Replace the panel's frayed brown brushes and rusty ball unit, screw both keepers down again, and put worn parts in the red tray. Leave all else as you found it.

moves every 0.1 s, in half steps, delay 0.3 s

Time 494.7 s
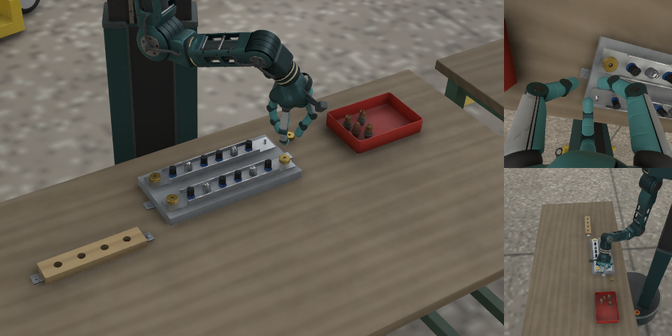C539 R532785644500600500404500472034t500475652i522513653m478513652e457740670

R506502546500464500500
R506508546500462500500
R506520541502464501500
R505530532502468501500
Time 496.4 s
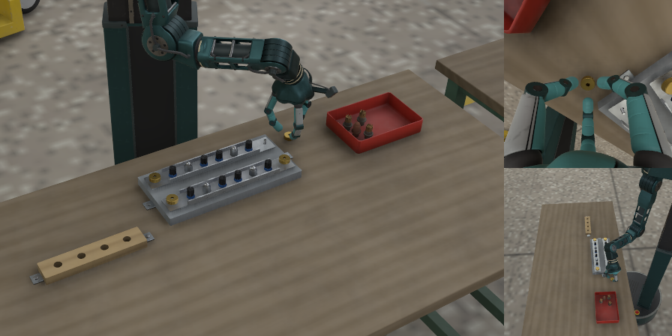C539 R534796662500600500432500427034t500474652i522513653m478513652e460740671

R500508500
hold
hold
Rt500502501i497498500m501499501
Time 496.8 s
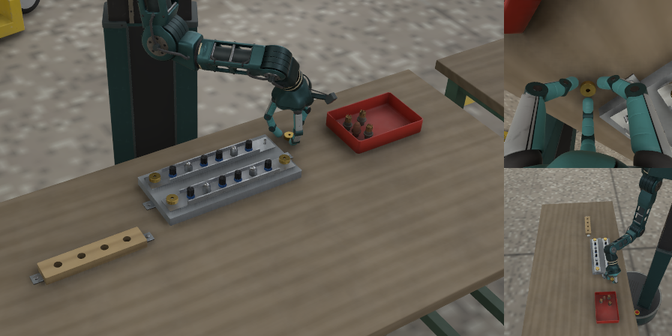C539 R534799662500600500432500427034t500474652i522513653m478513652e460740671

Rt500508501i495497500m506496501
Rt500511500m509495500
Rt500506500i495497500m505497500
Rt500504500i495497500m505497500
Rt500505498i493496497m506496497
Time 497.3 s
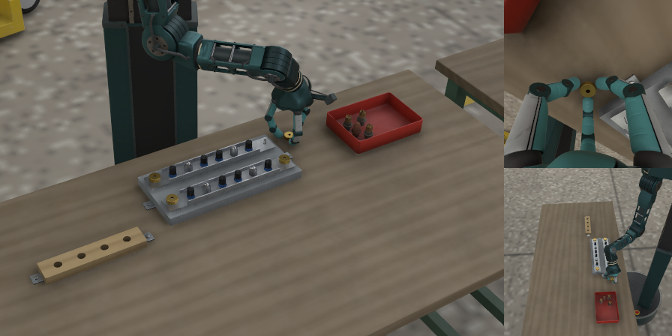C539 R534800662500600500432500427027t500479653i519511653m481511653e460740671

Rt500510495i488493493m512493493
Rm512493493
hold
Rt500510495
R500500500
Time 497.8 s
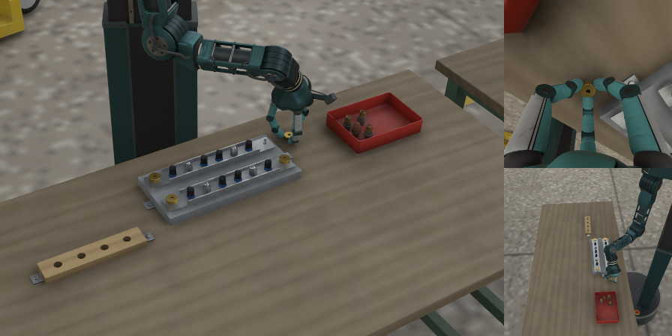C539 R534800662500600500432500427020t500483653i516509653m484509653e460740671

hold
hold
R500486500500498500500
R498470499500496500500
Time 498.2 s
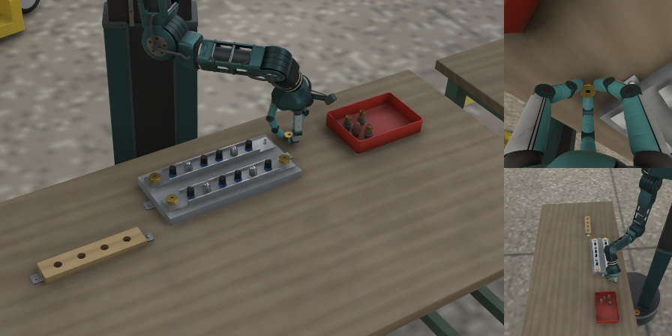C539 R534800662500600500432500427019t500483652i516509652m484509653e460740671

R495452496500492500500
R489442491500486500500
R480446481500482500500i489493494m512493494
R469458472500482500500
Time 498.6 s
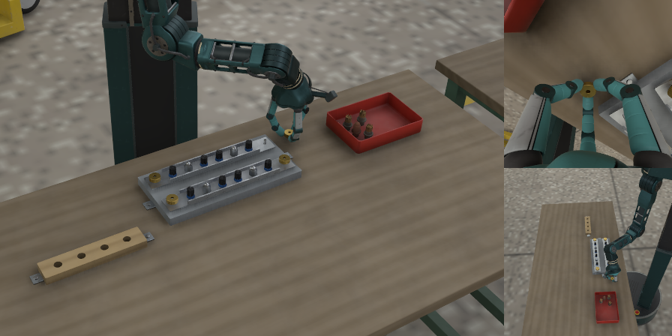C539 R534797662500600500433500426019t500483652i516509652m484509653e460740671

R458478463502480501500t500511495i487492493m514492492
R450492457500478503500t500513494i485491492m515491491
R450504457499480502500i485491491m516490490
R459510464500486500500i485491491m515490491
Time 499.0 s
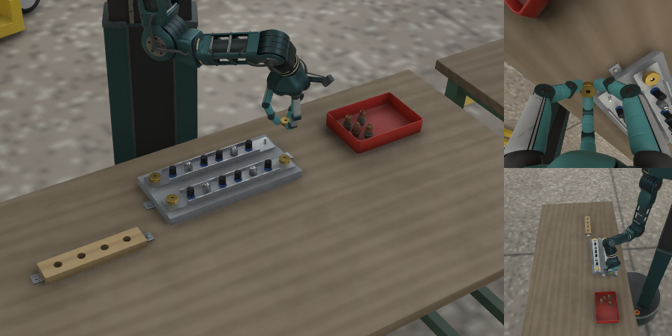C539 R531787659501600500441500420019t500483652i516509652m484509653e460740670

R475518480500492500500i485491491
R489522491499496502500
R497514497499498502500
hold
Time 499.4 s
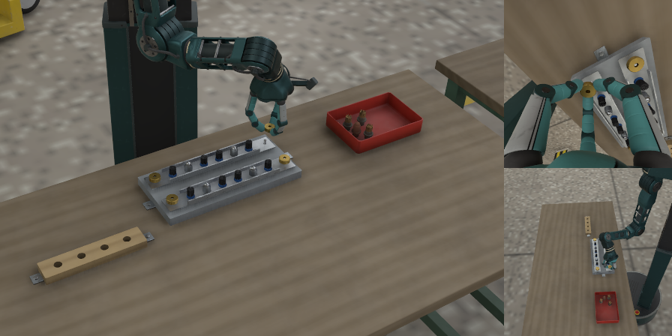C539 R520786650501600500453501412018t500483652i516509652m485509652e457740669

R500500500
hold
hold
R500504500
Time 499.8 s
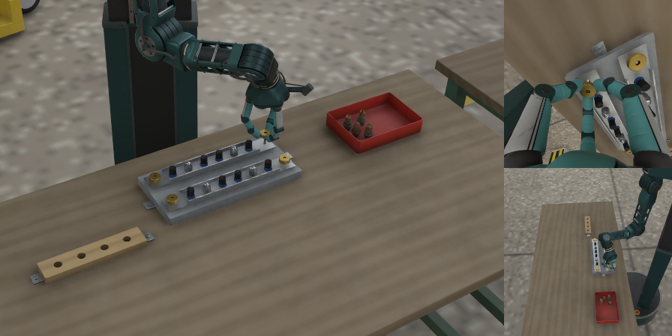C539 R519789649500600500455500411018t500483652i516509652m485509652e457740670

R500508500
R500510500
R500510500
R500510500i486490492m515490492
R500510500i486490492m515490492
Ri486490492m515490492
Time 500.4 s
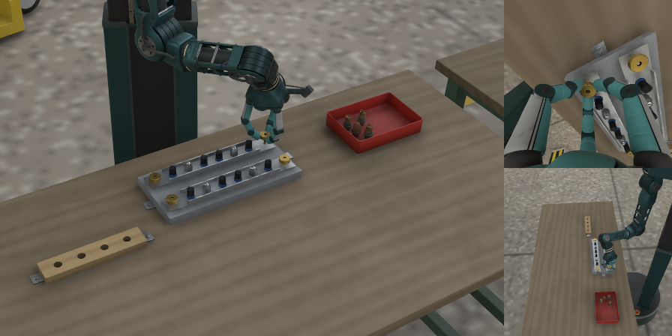C539 R519791649500600500455500411018t500483652i516509652m485509652e456740670

R500502500t500510495i491493495m510492494
Ri491493495m510492495
Ri491493495m510492495
R500500500500506500500t500510496i490493495m510492495
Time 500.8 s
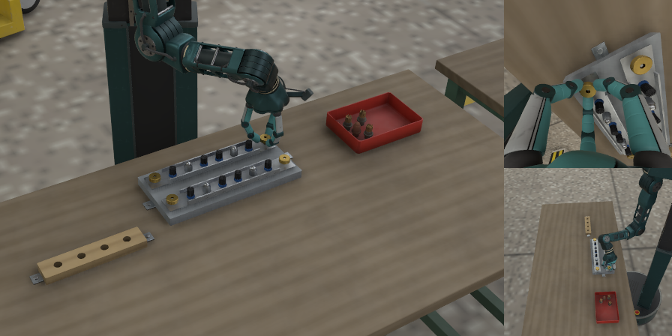C539 R519793649500600500455500411019t500483652i516509652m485509652e456740670

R500500500500546500500i490493495m510492494
R500500500500588500500i490493495m510492494
R500500500500612500500i490493495m510492494
R500500500500614500500t500511495i489492494m512491493
R500500500500610500500t500513494i487491493m513490492
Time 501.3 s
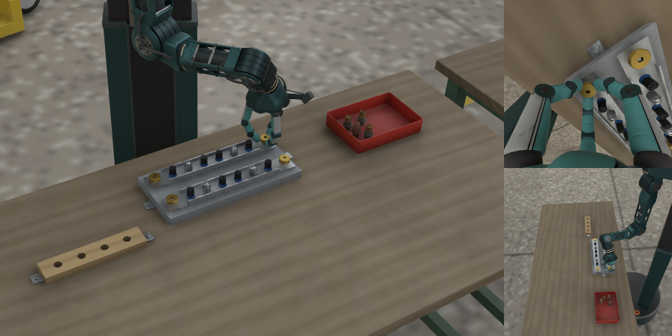C539 R519793649500600500444500417019t500483652i516509652m484509653e455740671

R500502500498604499500t500512494i488491493m512491492
R500500500498572499500t500505498i495496498m505496498
R500500500t500499500i501500500m500500501
R500502500500474500500t500498500i501501500m499501500
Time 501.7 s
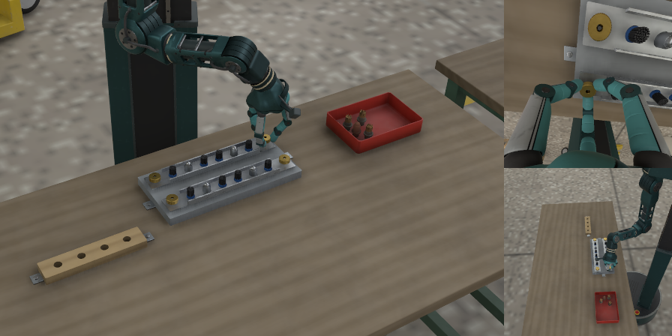C539 R519793649499600501400499492019t500483652i516509652m485509652e445740677

R500502500500426500500t500498500i502501500m499501500
R500502500500400500500t500498500i502501500m498501500
R500500500500388500500t500497500i504502500m496502500
R501498498500384500500t500497500i502501500
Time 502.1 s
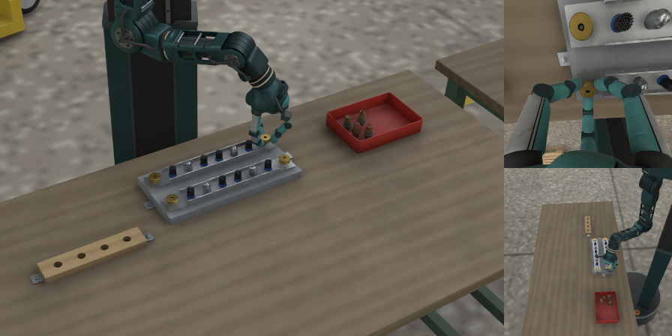C539 R519793649500600500400500499023t500480653i517510652m483510653e442740678

R501498498500384500500t500500499i499500500m501500500
R501500498503414500500t500506500i496498500m505497500
R503500500503460500500t500506500m505497500
Rt500505500i496498500m505497500
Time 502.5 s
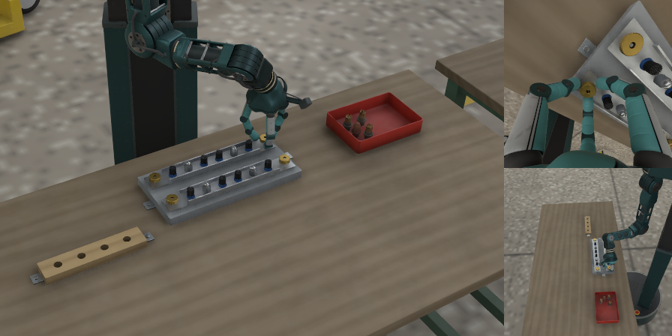C539 R519793649500600500424500435029t500477653i520511652m480511653e450741674

R500498500499500502500t500499499i496498500m501499499
R498500499499528502500t500506497i494497497m508495496
R498500499500574500500t500511495i489493493m514492492
R498500499500606500500
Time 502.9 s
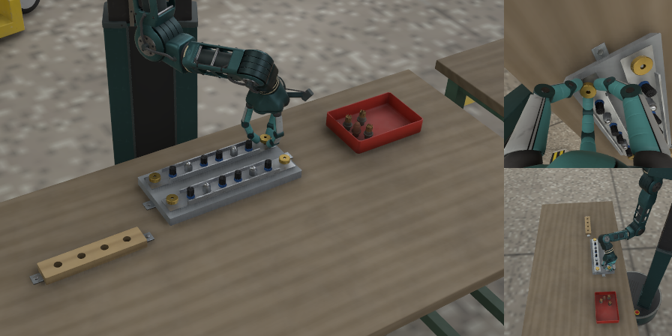C539 R519793649500600501454501411022t500481653i517510653m483510654e456740670

R498500499500614500500t500512495i489493493m514492492
R498498499498614499500t500513494i487493493m515491491
R498498499498610499500t500514494i485492492m517490490
R500498500498586499500t500508497i492495496m510494495
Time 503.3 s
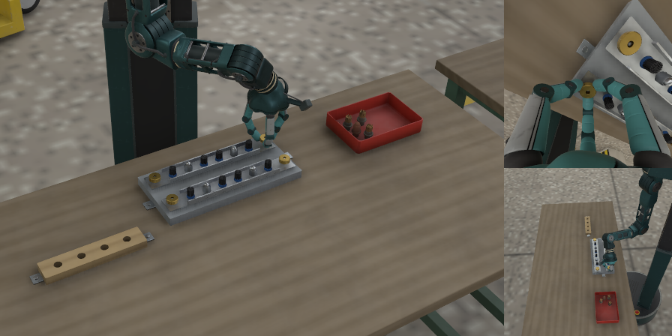C539 R519793649499600501415500447019t500482652i515509652m484509653e450741674

R500498500498546499500t500501500i499500500m501500500
R500498500498494499500t500499500i501500500m499501500
R499500502500442500500t500498500i501501500m499501500
R498500499499408502500t500498499i502501499m498501499
